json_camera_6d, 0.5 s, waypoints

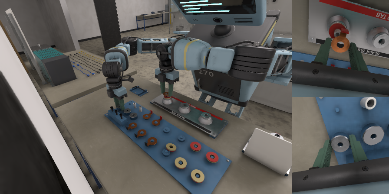R -137 48 765, 7 83 55, 67 37 -64, 38. L 106 -24 734, 8 84 54, 68 35 -64, 37. Base. Camera 1347, -7 -84 -54
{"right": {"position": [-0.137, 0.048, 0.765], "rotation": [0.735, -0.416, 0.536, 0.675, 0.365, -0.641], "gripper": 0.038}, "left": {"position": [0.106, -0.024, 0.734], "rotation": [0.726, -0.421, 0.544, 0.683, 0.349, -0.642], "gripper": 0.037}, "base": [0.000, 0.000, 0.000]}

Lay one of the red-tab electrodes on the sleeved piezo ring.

{"right": {"position": [-0.137, 0.049, 0.765], "rotation": [0.735, -0.416, 0.536, 0.675, 0.365, -0.642], "gripper": 0.029}, "left": {"position": [0.111, -0.030, 0.751], "rotation": [0.728, -0.420, 0.542, 0.681, 0.351, -0.643], "gripper": 0.032}, "base": [0.000, 0.000, 0.000]}
